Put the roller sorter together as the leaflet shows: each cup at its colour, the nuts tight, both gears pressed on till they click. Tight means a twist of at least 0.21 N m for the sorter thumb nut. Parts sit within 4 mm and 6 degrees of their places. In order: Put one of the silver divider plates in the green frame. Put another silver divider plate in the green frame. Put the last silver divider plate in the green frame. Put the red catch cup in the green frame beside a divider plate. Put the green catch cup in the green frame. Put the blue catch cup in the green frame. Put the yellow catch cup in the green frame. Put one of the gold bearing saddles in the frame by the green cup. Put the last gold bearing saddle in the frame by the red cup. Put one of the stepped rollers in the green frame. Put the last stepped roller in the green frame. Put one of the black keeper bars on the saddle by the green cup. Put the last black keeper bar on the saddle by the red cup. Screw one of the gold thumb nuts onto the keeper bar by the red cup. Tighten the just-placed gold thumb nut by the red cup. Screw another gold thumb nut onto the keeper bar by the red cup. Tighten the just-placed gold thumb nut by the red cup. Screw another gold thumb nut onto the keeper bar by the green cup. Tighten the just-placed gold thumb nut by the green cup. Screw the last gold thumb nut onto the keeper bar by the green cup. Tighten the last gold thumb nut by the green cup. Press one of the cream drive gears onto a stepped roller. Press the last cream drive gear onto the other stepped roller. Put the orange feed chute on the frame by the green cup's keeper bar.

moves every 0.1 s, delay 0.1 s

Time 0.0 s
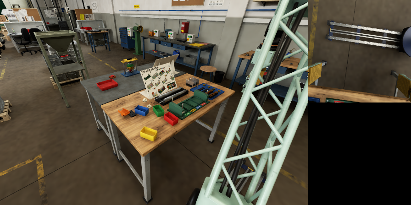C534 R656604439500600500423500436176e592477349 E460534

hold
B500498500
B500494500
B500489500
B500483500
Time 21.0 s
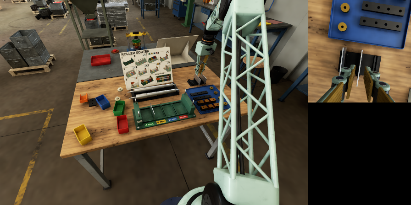C545 R597657496500600500404500474024e577522392 E485545

R500514500
R500519500
R500519499
R500519500
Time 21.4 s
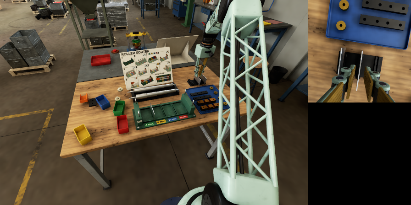C545 R597663496500600500404500474024e577524393 E485545

R500518500
R500514500
R500511500
R500506500
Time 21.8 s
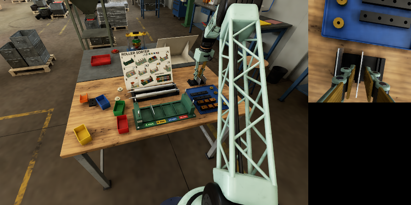C545 R597670496500600500404500474024e578528395 E485545

hold
hold
R500499500500501500476
hold
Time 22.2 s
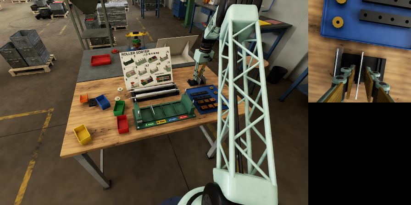C545 R597671496500600500403500474024e578529395 E485545

hold
hold
hold
hold
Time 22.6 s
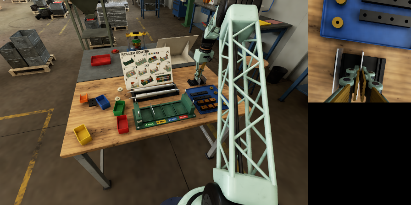C545 R597671496500600500403500475002e578529395 E485545

hold
hold
R500490500
R498479498
R492468490
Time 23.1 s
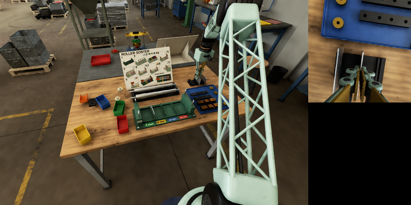C545 R597669496500600500403500474002e578528395 E485545

R484464481
R476466472
R470472467
R468476464
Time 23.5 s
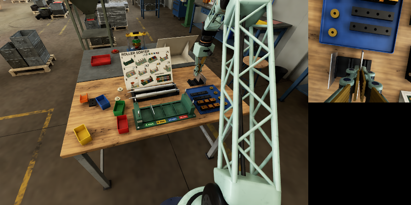C545 R588653485500600502403501475002e571507383 E485545

R468475463
R468476463
R468477464
R469476464
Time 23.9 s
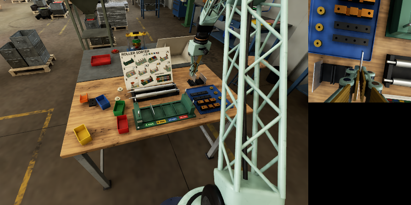C545 R574643469501600502403501475002e563491370 E485545

R469476464
R468478463
R467482462
R466489461
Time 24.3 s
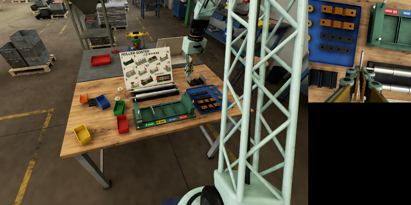C545 R560633452501600502403501475002e555477357 E485545

R465498461
R466508462
R468516463498499501500
R468522464
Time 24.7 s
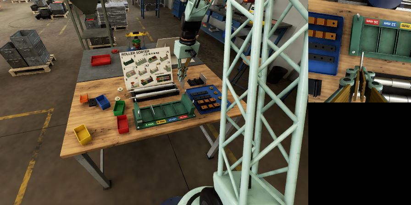C545 R545636436501600502403501474002e547470348 E485545

R469525464
R469527465
R470526465
R470525465
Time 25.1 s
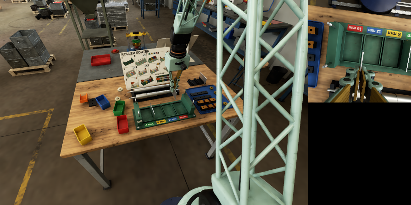C545 R531647420501600501403501474002e539470346 E485545

R470526465
R473527469
R479527476
R489523487
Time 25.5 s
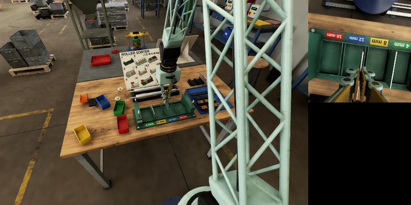C545 R520659406501600501404501474002e531472348 E485545

R496518495
R499510499
hold
hold
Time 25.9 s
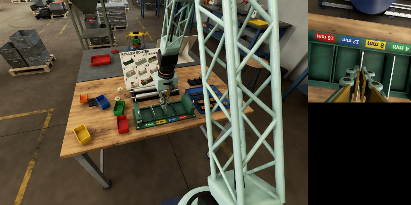C545 R519664405500600500403500474002e530475352 E485545

hold
R500501500
R500502500
R500504501
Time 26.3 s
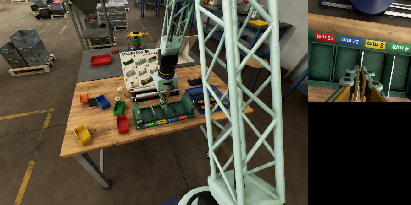C545 R519665405500600500403500474002e530475352 E485545

R500505500
R500505500
R500504500
R500504500
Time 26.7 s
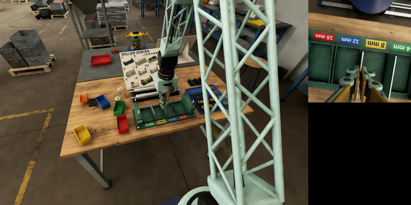C545 R519666405500600500403500474002e529476353 E485545

R500505500
R500505500
R500504500
R500504500
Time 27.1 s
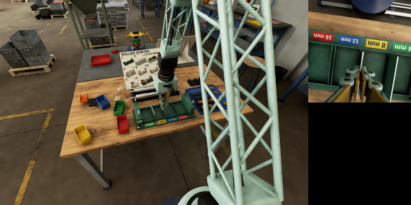C545 R519669405500600500403500474002e529478355 E485545

R500504500
R500504500
R500500500
hold
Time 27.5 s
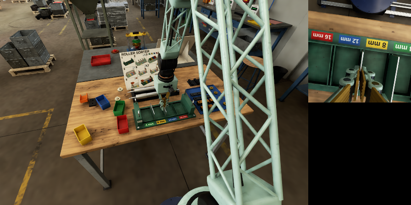C545 R519670405500600500403500474002e529478356 E485545

hold
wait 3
R500500500500500500514
hold
hold
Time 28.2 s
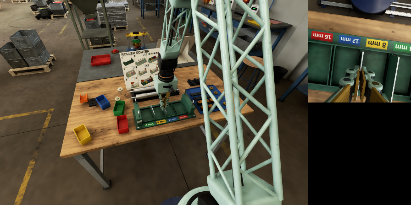C545 R519670405500600500403500474004e529478356 E485545

hold
R500498500
R500490500
R501479500500500500504
